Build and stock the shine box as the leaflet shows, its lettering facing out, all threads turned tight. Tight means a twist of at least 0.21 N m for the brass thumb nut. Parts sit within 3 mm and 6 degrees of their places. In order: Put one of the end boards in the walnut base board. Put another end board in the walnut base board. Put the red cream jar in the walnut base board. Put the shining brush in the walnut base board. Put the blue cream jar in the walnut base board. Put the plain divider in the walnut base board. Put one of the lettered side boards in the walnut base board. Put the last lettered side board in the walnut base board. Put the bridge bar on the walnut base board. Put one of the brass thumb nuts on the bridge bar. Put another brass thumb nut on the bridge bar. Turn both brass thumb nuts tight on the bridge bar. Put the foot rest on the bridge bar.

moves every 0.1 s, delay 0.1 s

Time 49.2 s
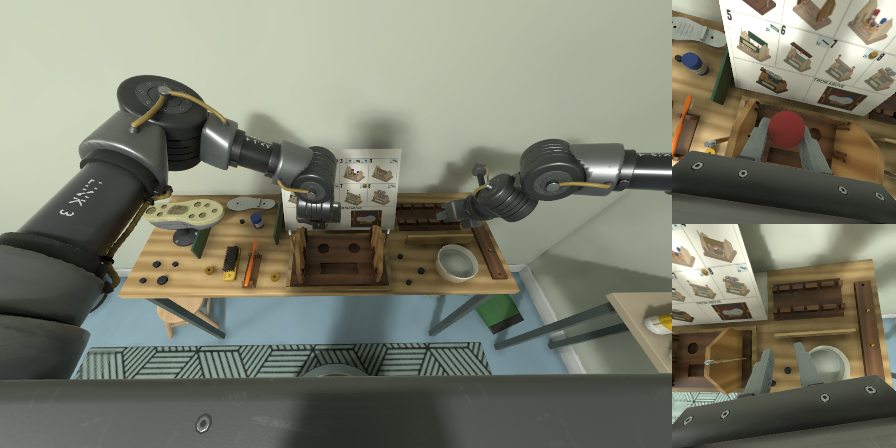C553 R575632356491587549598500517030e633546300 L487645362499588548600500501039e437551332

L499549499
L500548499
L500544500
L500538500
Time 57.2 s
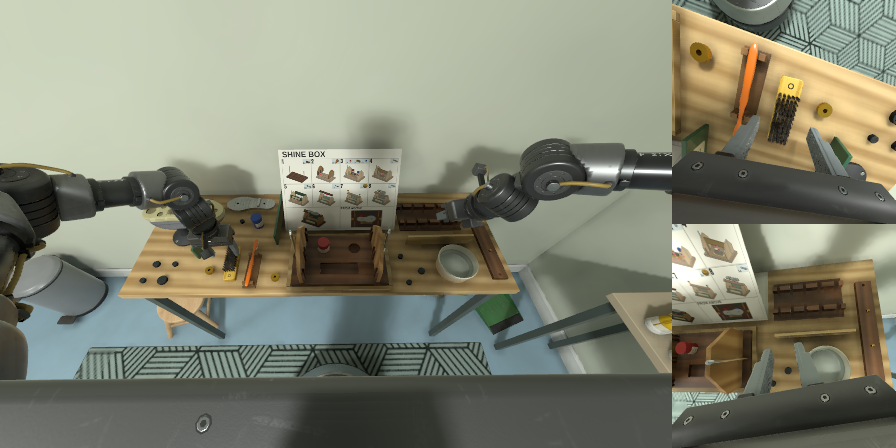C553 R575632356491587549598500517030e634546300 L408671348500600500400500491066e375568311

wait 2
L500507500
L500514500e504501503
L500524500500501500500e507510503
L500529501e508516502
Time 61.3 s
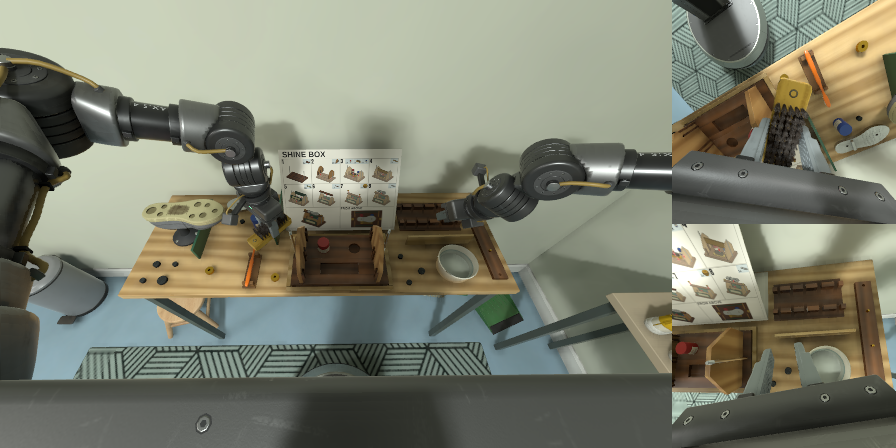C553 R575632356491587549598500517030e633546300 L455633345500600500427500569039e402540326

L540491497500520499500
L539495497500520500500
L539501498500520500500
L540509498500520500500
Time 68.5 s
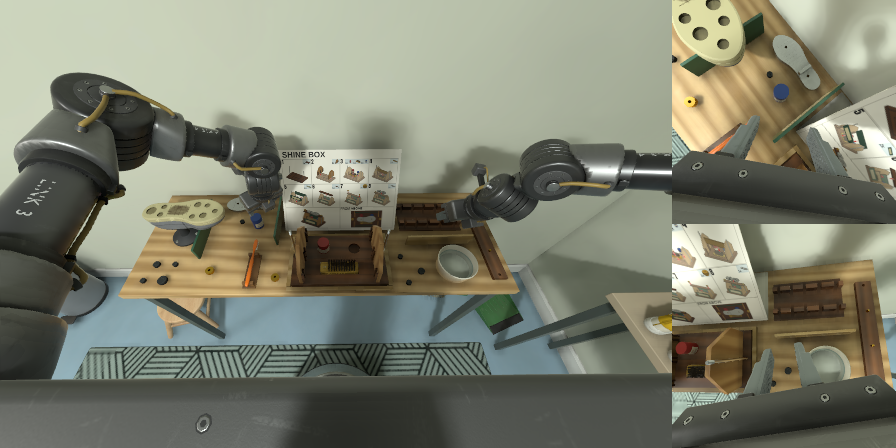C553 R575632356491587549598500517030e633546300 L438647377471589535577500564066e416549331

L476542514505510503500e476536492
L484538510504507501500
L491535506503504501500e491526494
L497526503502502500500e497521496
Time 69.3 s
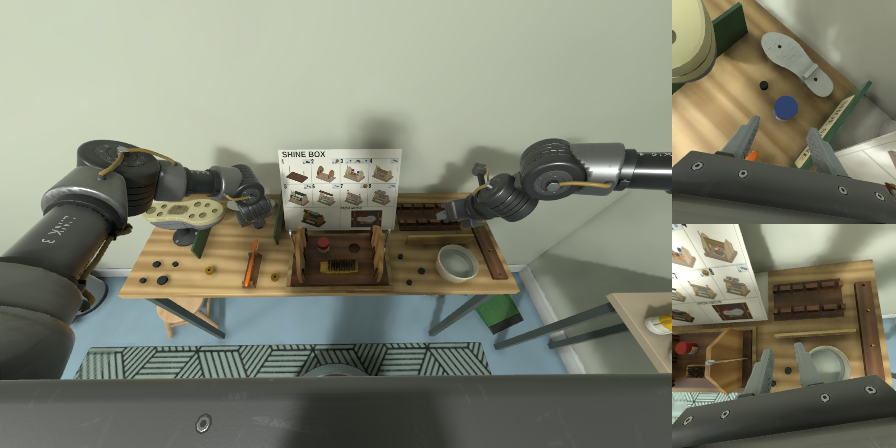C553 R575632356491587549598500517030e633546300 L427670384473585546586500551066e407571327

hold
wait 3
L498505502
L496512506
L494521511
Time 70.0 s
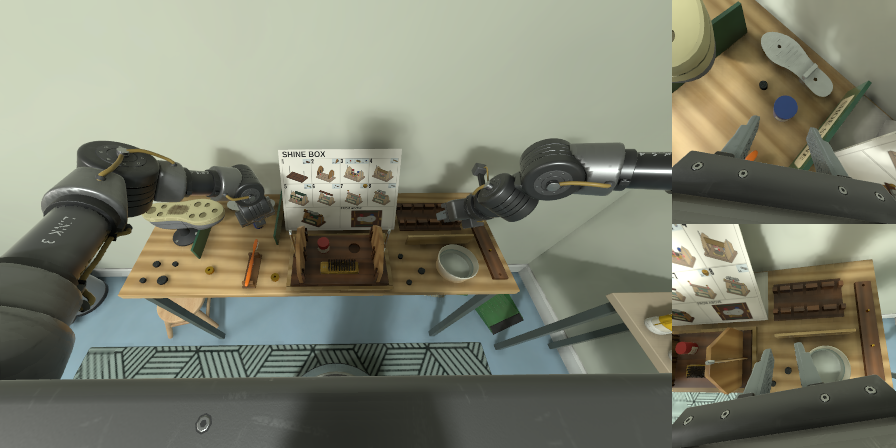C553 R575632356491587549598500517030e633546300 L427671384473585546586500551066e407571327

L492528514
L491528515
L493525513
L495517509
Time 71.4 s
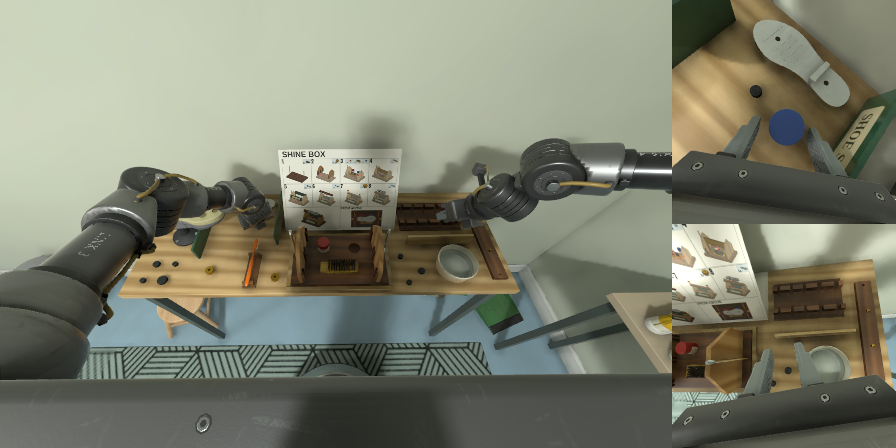C553 R575632356491587549598500517030e633546300 L423685392473585546586500551060e414583325

L500501500500500500494
hold
L500501500500500500494
hold
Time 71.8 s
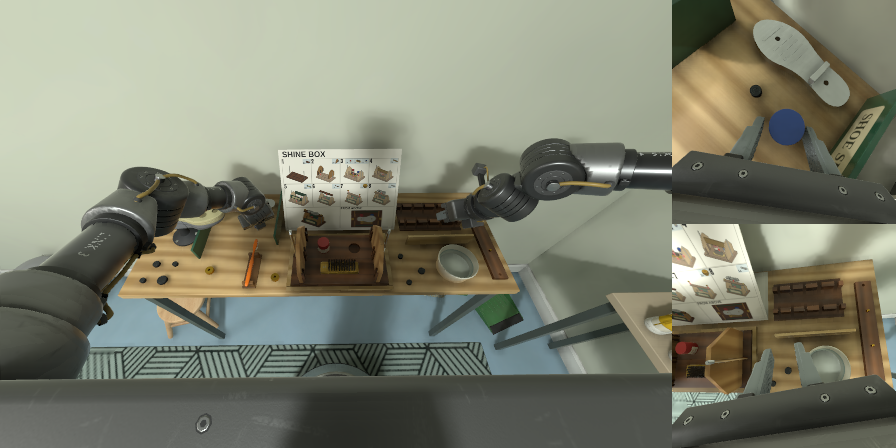C553 R575632356491587549598500517030e633546300 L423685392473585546586500551049e414583325

L500501500500500500494
hold
L500501500500500500494
hold
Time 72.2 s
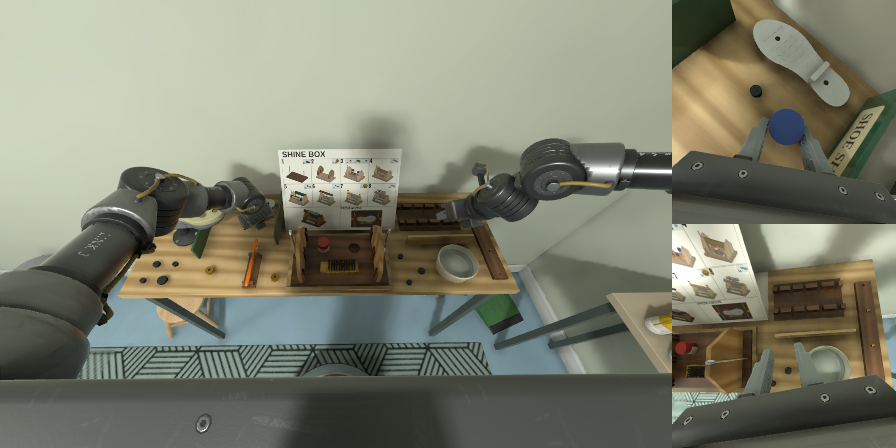C553 R575632356491587549598500517030e633546300 L423685392473585546586500551039e414583325

L500501500500500500494
hold
L500498500
L500494500
L500486501
L500476500
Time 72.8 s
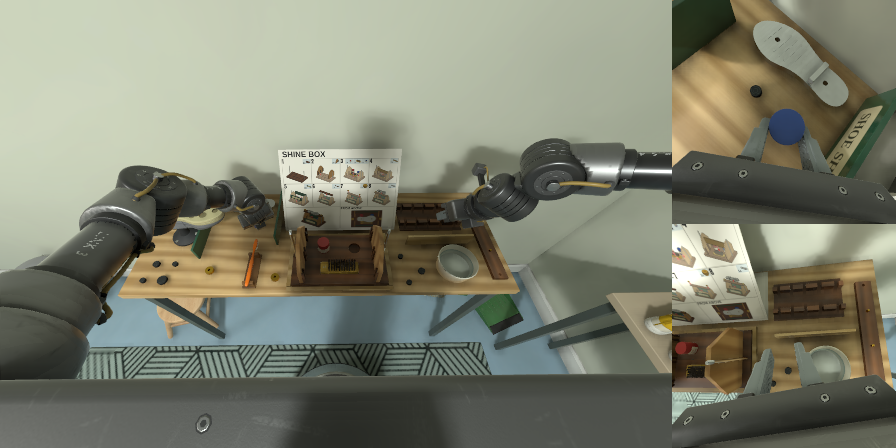C553 R575632356491587549598500517030e633546300 L423684392473585546586500551039e413582325

L505468498500502500500
L512461497500504500500
L521459494500507500500e492463506
L530461491500510500500
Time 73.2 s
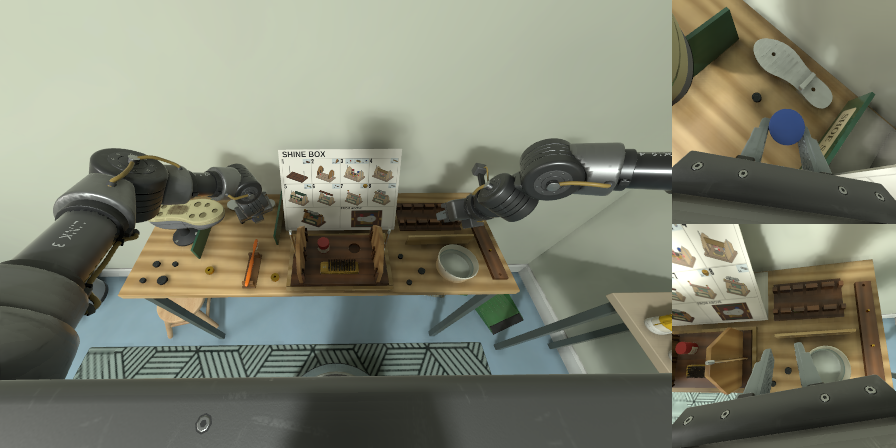C553 R575632356491587549598500517030e634546300 L425671391475585547588500548039e408573326

L537462488500512500500
L542463487500513500500
L544466487499514500500
L546471486499515500500
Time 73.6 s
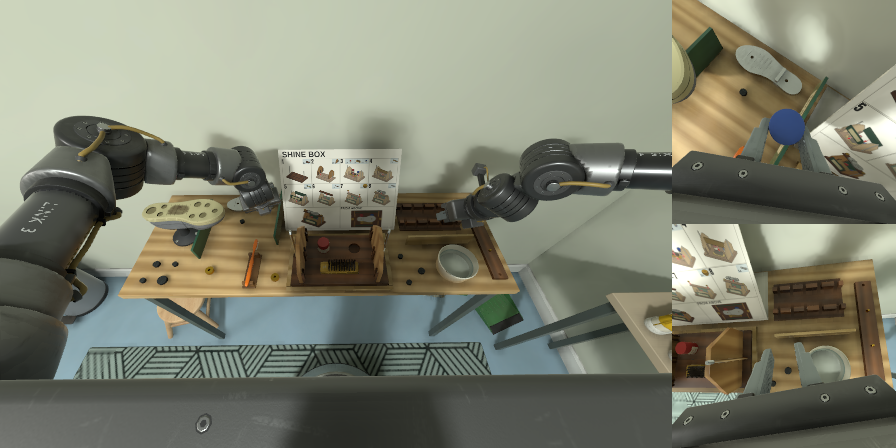C553 R575632356491587549598500517030e633546300 L436657388481585550593500536039e407560328

L548479485500516500500
L552487484500517500500e520485506
L553495483500517500500e524490505
L555499483500518500500
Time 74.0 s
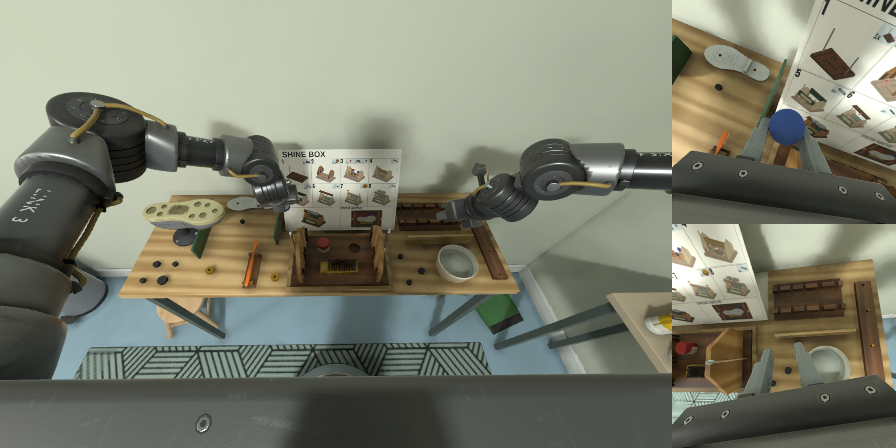C553 R575632356491587549598500517030e634546300 L458646381493585553599500513039e413553330

L556503482500518500500
L556507482500518500500
L552513483500517500500
L549520484500516500500
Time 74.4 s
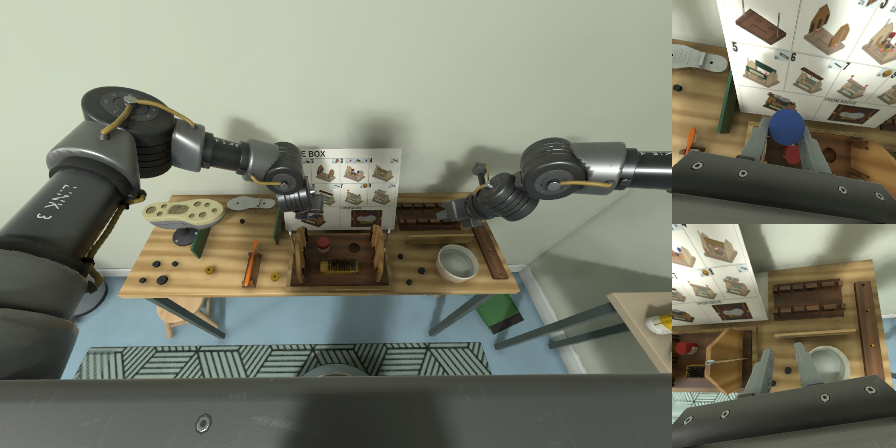C553 R575632356491587549598500517030e633546300 L480646374506585553599500488039e424553332

L545528485500515500500e528516500
L543534485500514499500e528520498
L541537486500514499500
L539539486500513500500
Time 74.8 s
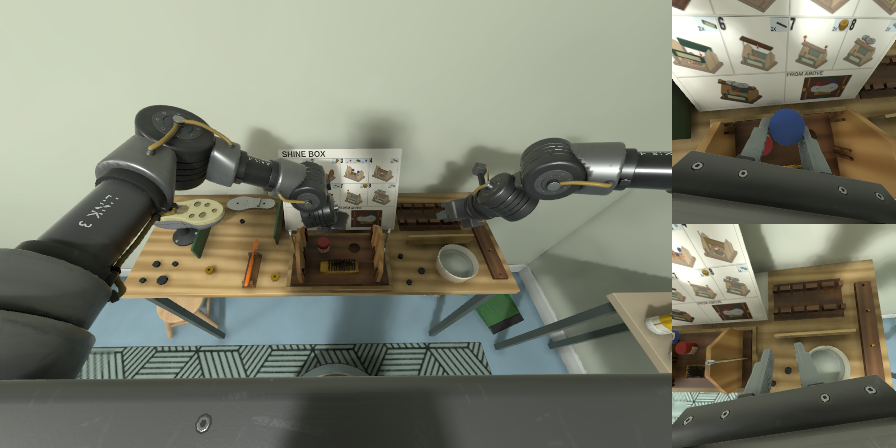C553 R575632356491587549598500517030e633546300 L499656367517585550595500468039e436561332

L534538488500511500500
L527535490500509500500
L517528494500506499500e509522494
L509520497500503499500e501519495
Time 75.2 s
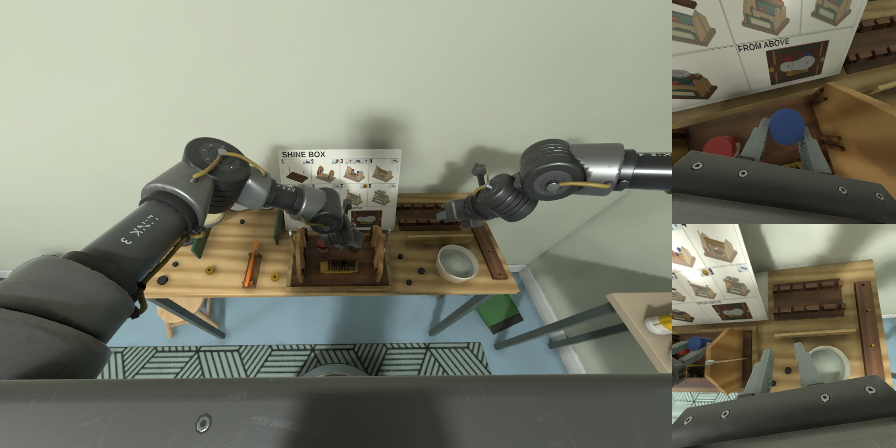C553 R575632356491587549598500517030e633546300 L512671363524585547588501453039e446573329

L502511499e497513497
hold
hold
hold
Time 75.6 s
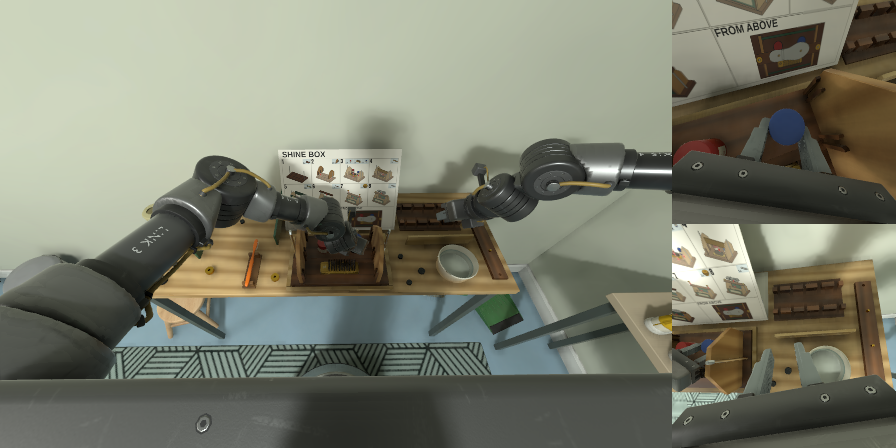C553 R575632356491587549598500517030e634546300 L515676362526585546587500451039e446579327

hold
L500501500
hold
hold
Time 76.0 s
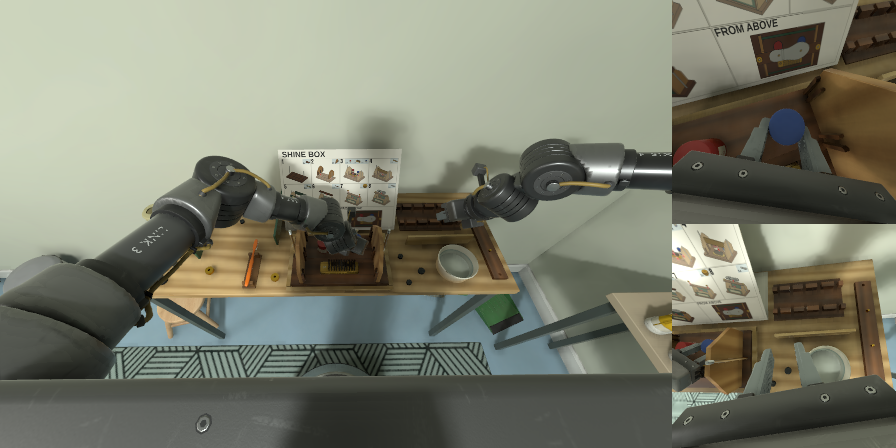C553 R575632356491587549598500517030e633546300 L515676362526585546587500451039e446579327

L500502500
L500503500
L500505499
L500507499501501500500
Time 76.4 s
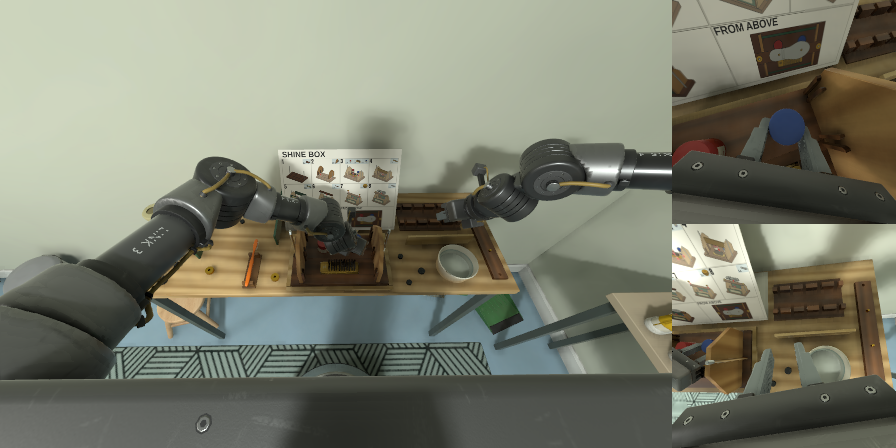C553 R575632356491587549598500517030e633546300 L515677362526585546587500451039e446579327

L500509500
L500510500500500500500
L500510499
L500509499
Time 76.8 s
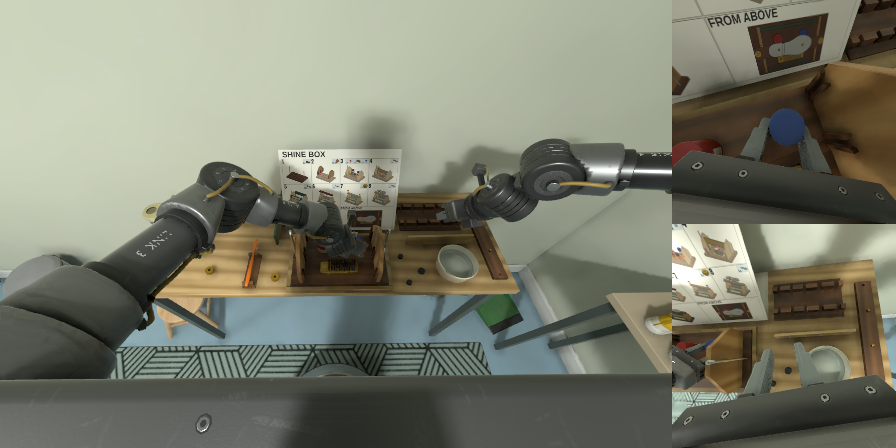C553 R575632356491587549598500517030e633546300 L515680362526585546587500450039e447582326

L500507500
L500505500
hold
hold
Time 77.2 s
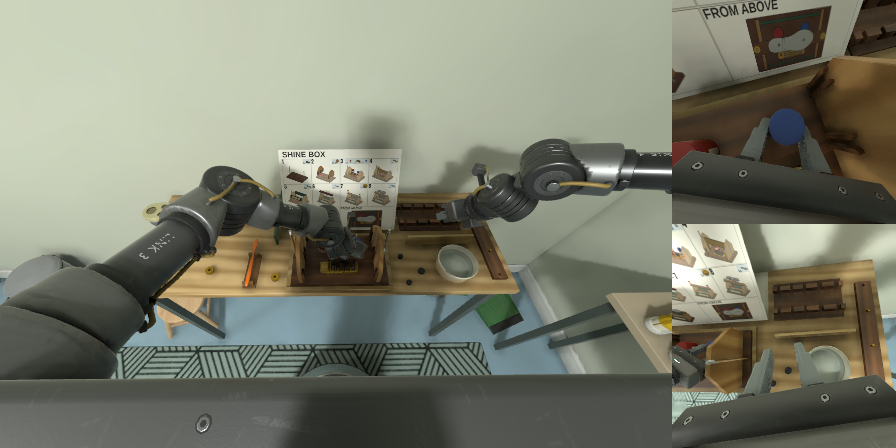C553 R575632356491587549598500517030e633546300 L515682362526585546587500450039e447583326

hold
L499504500500500501513
hold
L500503501500500500500
hold
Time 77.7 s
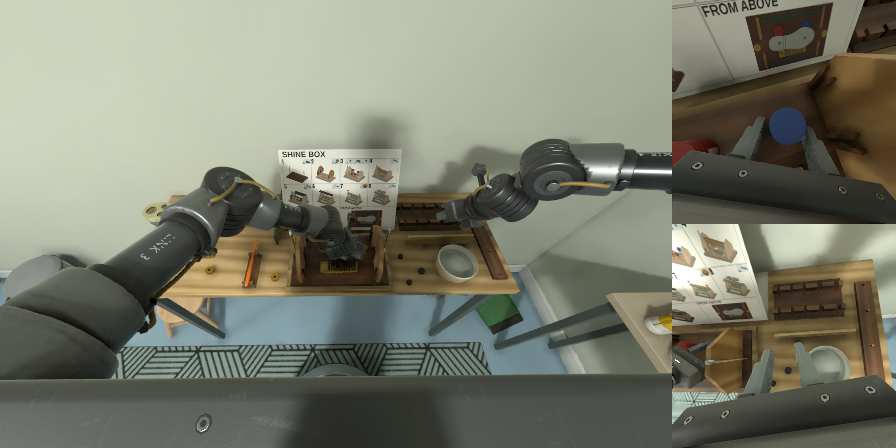C553 R575632356491587549598500517030e633546300 L515683361526585546587501450052e448584325

L500501500
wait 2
R501503501499503499510 L500497500
R503506502498507499500 L500490500
R506511505496514500500 L499480500
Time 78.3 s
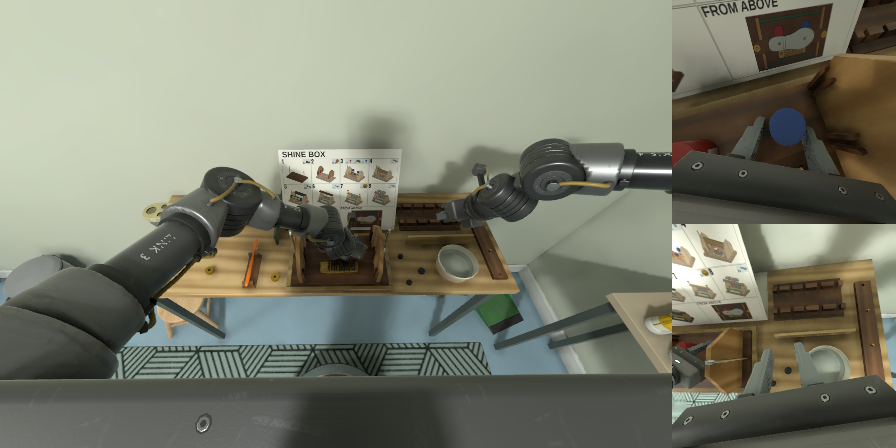C553 R576632356492587549599500516030e633546301 L515682362526585546587500450052e448584325

R509516506494520500500 L499472500
R511520507492525500500 L500463500
R512522507491529501500 L499458501
R513522508491531502500 L493458502e489464509
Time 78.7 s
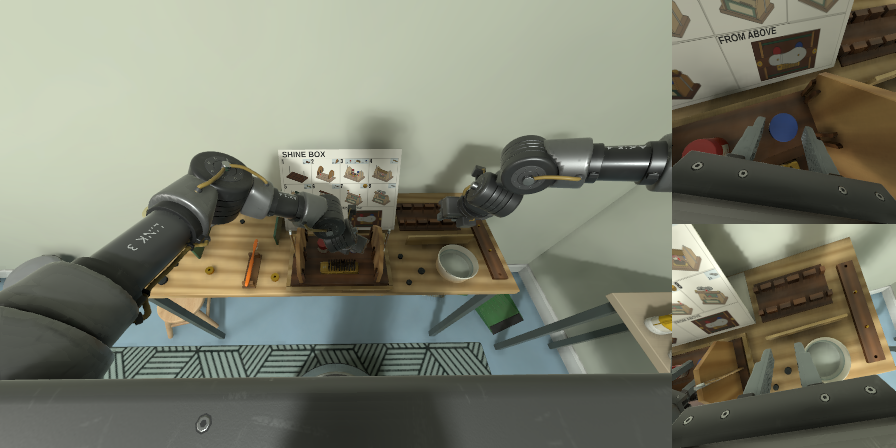C553 R579638359503590543600500491030e626547307 L515671361526585546587500450052e445576328

R512522507491531502500 L486462503500498500500e485465508
R511522507491531503500 L474469506499497500500
R510522507492530504500 L463477508499496501500
R510523507493531505500 L453482510499495501500
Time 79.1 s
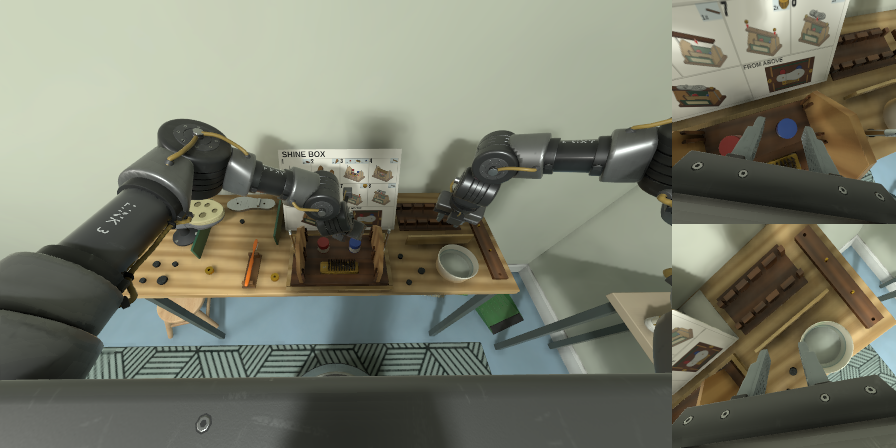C553 R584646362515595527587500451040e617551315 L509655363525585547588500452052e438563331

R509522508494531506500 L448486511499494500500
R509522508494531507500 L445487511499493500500
R509522508495530508500e490513505 L445487511499493500500e456482495
R509522508496530508500 L446488511499494500500e456480494
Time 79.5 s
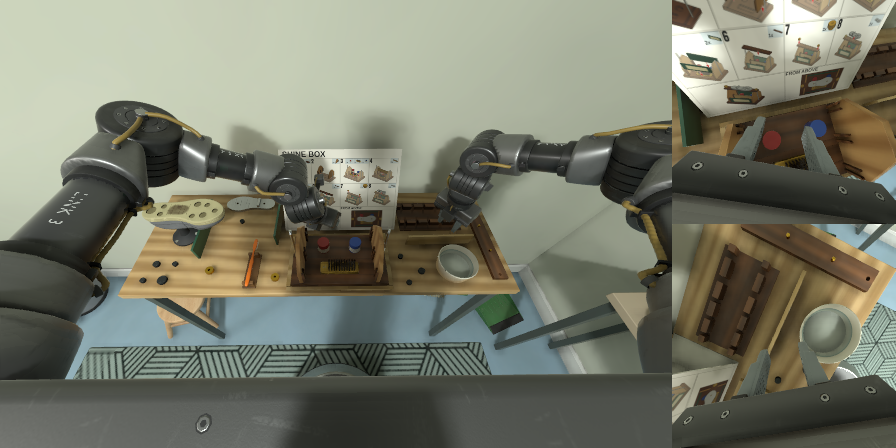C553 R588655365515598511558500419040e612558318 L490648367521585548591500459052e421557331

R509522509497530508500 L445487511500494501500
R507520508497528508500 L445487511500494501500
R506518507498524507500 L445487511499494500500
R504513506499518505500 L445488511499494500500
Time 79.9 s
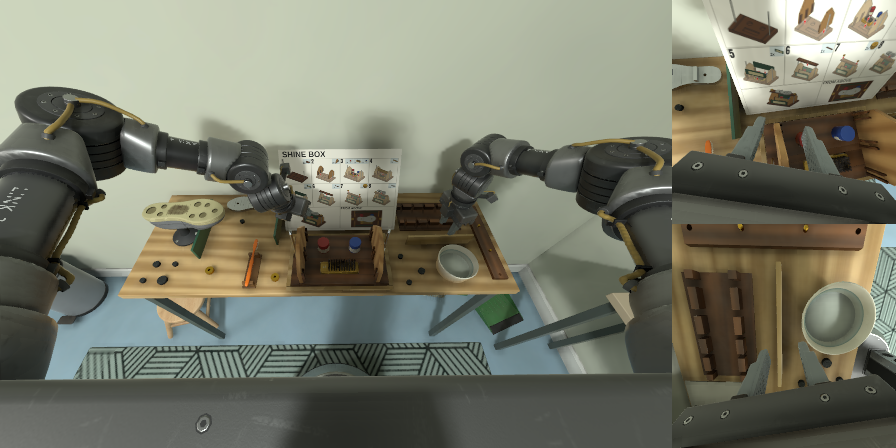C553 R591663368506600501521500402040e609565319 L468643372516586549594501467052e404551328

R503508504500512503500 L445487511499493500500
R501504502 L445487510499493500500e465485482
L446487511500494500500e467484481
L451488510500495501500
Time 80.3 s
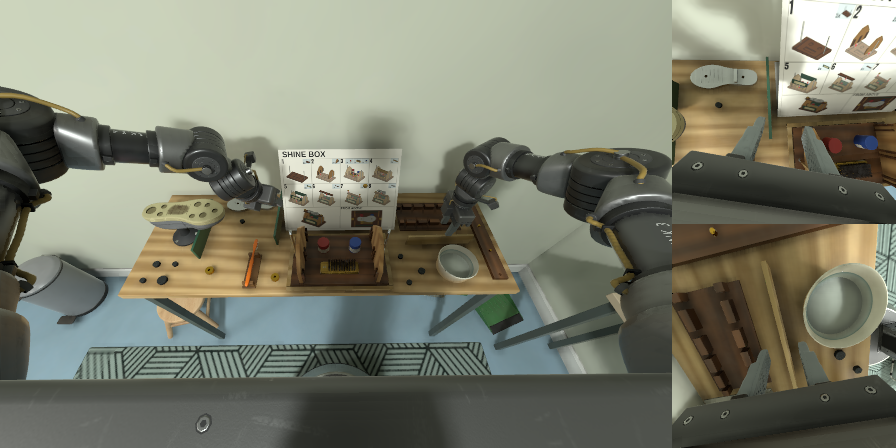C553 R593667370501600499502499400040e608569319 L446637376512586549597500476052e388546321

L459490508500495501500
L470494506499496500500
L481496504
L491499502500499500500
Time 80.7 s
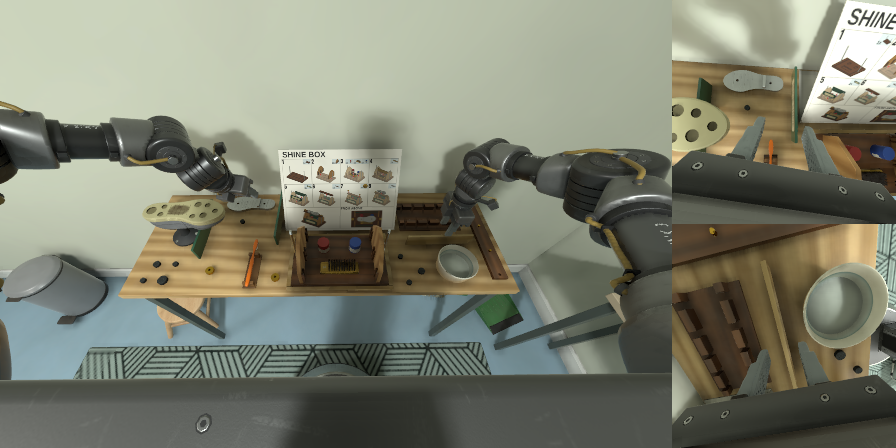C553 R593667370501600500503500400040e608569319 L429633380509587549598500482052e378543315

hold
L500501500
hold
hold
R500506500
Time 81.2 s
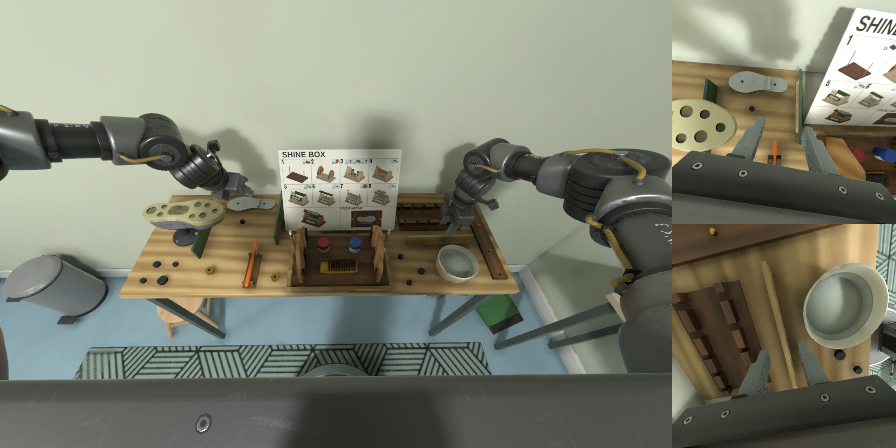C553 R593667370501600500503500400040e608569319 L427632380508587549599500483052e377543314

R500512501
R500522501500500501500
R500529502501500501500
R501530501
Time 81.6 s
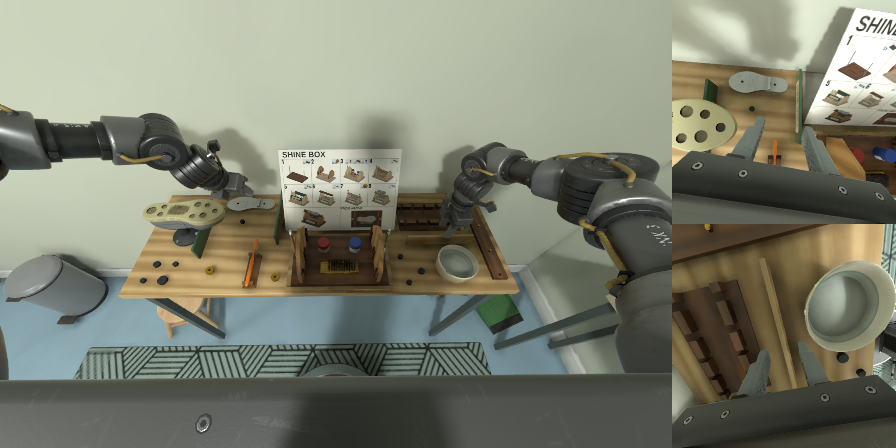C553 R593671370500600499503499400040e606572319 L427632380508587549599500483052e377543314

R500525501
R500517500
R500510500
R500505500
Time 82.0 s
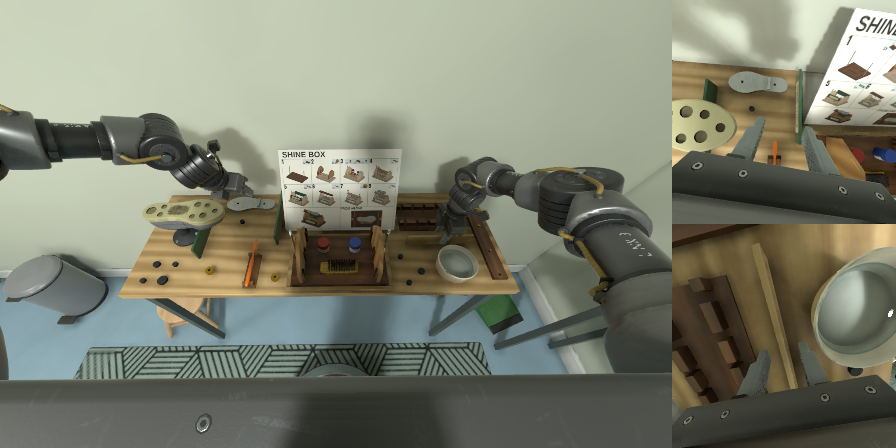C553 R593681370500600500503500400040e601579319 L427632380508587549599500483052e377543314

hold
hold
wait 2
R500501501500500500460
hold
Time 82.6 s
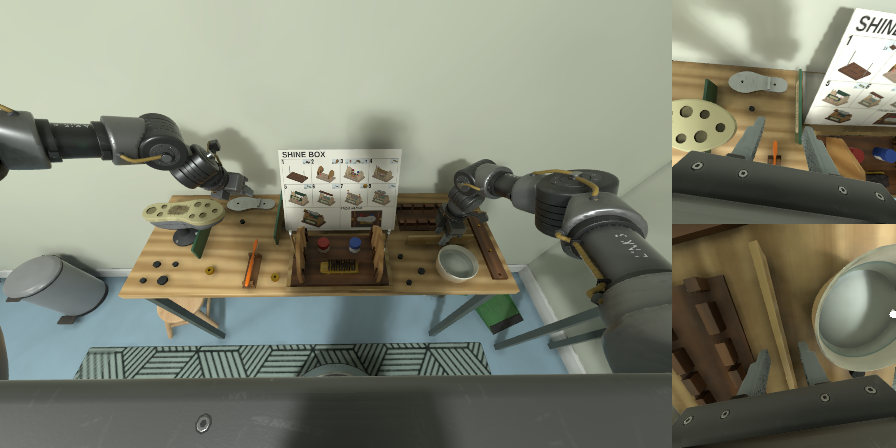C553 R593682370500600500503500400040e601580319 L427632380508587549599500483052e377543314

hold
hold
hold
hold
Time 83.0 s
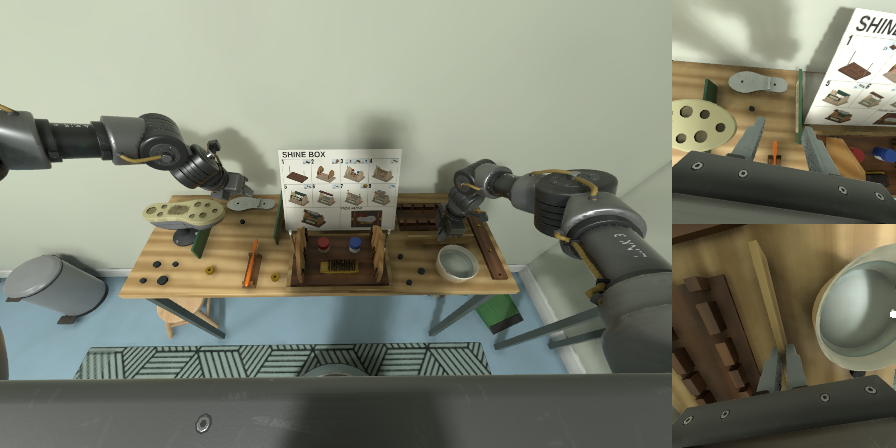C553 R593682370500600500503500400008e601580320 L427632380508587549599500483052e377543314

R500498500
R500493500
R500484500
R500474500
